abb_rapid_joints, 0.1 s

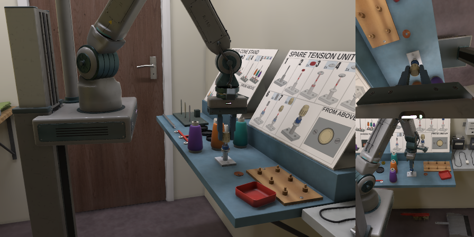R joints 38 35 17 118 -20 30 -96, 463 -183 87, 0 0 -100, -100 3 0, 24. Torso joints 557. Base. Camera 255 -1034 365, 7 97 -25, 100 -7 -1
MoveAbsJ [38.5,35.1,17.0,117.8,-19.5,29.7,-95.6], vmax, fine, tool0;
g_MoveTo 24.2;
Set_torso [556.7];
Set_base [0.0,0.0,0.0];

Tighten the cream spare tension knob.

MoveAbsJ [33.1,34.4,10.4,117.9,-11.9,28.7,-75.7], vmax, fine, tool0;
g_MoveTo 0.0;
